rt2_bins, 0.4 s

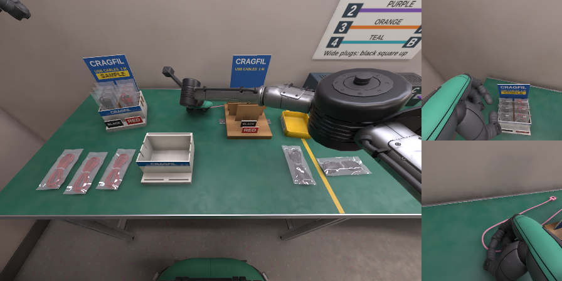R 699 74 -4, 29 37 -88, 79 -61 0, 0, tips 18 38 106, 19 50 108, 6 44 63, -10 41 57, -22 41 52. L 546 335 322, 26 -34 -90, -78 -63 1, 5, tips 17 -32 107, 18 -61 108, 6 -44 74, -10 -40 66, -22 -39 59. Base. Head 0 35. Camera 192 0 388, 65 0 -76, 0 -100 0

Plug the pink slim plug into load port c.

0 129 127 146 135 122 128 255 128 128 128 128 128 128 128 129 127 128 129 127 128 129 128 128 128 128 128 128 128 242 128 128 128 128 128 128 128 128 128 128 128 128 128 128 128 128 128 128 128 128
